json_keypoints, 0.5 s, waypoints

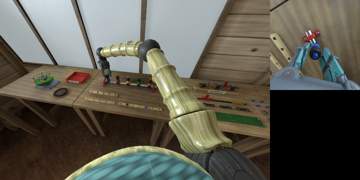R 980 -72 115, 0 0 -100, 27 -96 0, 44. Head -22 43. Camera 127 -32 666, 67 -28 -69, -38 -93 0
{"arm": {"points": [980.0, -72.3, 234.8, 971.6, -41.1, 114.8, 988.6, -103.2, 114.8]}, "head": [-0.389, 0.755]}

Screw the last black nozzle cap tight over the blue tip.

{"arm": {"points": [980.7, -73.9, 233.8, 949.4, -65.1, 113.9, 1011.7, -81.4, 113.7]}, "head": [-0.383, 0.753]}
